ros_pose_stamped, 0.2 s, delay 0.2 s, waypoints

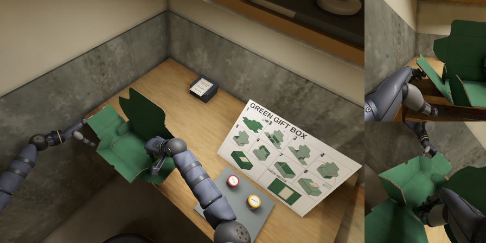R 540 23 903, 5 1 -100, 19 98 2, 0, tips 17 41 123, 23 54 126, 5 50 122, -12 47 121, -22 49 109. L 531 332 887, 32 -72 -62, -93 -10 -36, 88, tips 15 5 125, 21 -99 126, 4 -98 125, -12 -99 122, -28 -99 105. Base. Camera 242 -206 1714, 53 20 -83, 40 -92 3
right_pose: {position: {x: 0.5400, y: 0.0230, z: 0.9029}, orientation: {x: 0.093, y: 0.995, z: 0.007, w: 0.026}}
right_gripper: {position: 0.0000}
right_thumb: {thumb_x: 0.0174, thumb_y: 0.0406, thumb_z: 0.1231}
right_index: {index_x: 0.0229, index_y: 0.0535, index_z: 0.1257}
right_middle: {middle_x: 0.0048, middle_y: 0.0504, middle_z: 0.1224}
right_ring: {ring_x: -0.0123, ring_y: 0.0468, ring_z: 0.1209}
right_little: {little_x: -0.0215, little_y: 0.0487, little_z: 0.1086}
left_pose: {position: {x: 0.5314, y: 0.3321, z: 0.8873}, orientation: {x: 0.616, y: -0.654, z: 0.414, w: 0.145}}
left_gripper: {position: 0.0881}
left_thumb: {thumb_x: 0.0146, thumb_y: 0.0048, thumb_z: 0.1249}
left_index: {index_x: 0.0213, index_y: -0.0985, index_z: 0.1256}
left_middle: {middle_x: 0.0039, middle_y: -0.0982, middle_z: 0.1254}
left_ring: {ring_x: -0.0124, ring_y: -0.0990, ring_z: 0.1218}
left_little: {little_x: -0.0279, little_y: -0.0989, little_z: 0.1052}
base: {forward: 0.0000, left: 0.0000, turn_left: 0.000}

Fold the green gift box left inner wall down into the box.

right_pose: {position: {x: 0.5401, y: 0.0186, z: 0.8831}, orientation: {x: 0.096, y: 0.995, z: -0.001, w: 0.002}}
right_thumb: {thumb_x: 0.0188, thumb_y: 0.0667, thumb_z: 0.1104}
right_index: {index_x: 0.0197, index_y: 0.0366, index_z: 0.1179}
right_middle: {middle_x: 0.0042, middle_y: 0.0476, middle_z: 0.1216}
right_ring: {ring_x: -0.0120, ring_y: 0.0434, ring_z: 0.1193}
right_little: {little_x: -0.0275, little_y: 0.0507, little_z: 0.1094}
left_pose: {position: {x: 0.5039, y: 0.3201, z: 0.8873}, orientation: {x: 0.639, y: -0.626, z: 0.430, w: 0.122}}
left_gripper: {position: 0.0867}
left_thumb: {thumb_x: 0.0147, thumb_y: 0.0047, thumb_z: 0.1249}
left_index: {index_x: 0.0213, index_y: -0.0978, index_z: 0.1256}
left_middle: {middle_x: 0.0040, middle_y: -0.0978, middle_z: 0.1253}
left_ring: {ring_x: -0.0124, ring_y: -0.1001, ring_z: 0.1218}
left_little: {little_x: -0.0279, little_y: -0.0999, little_z: 0.1047}
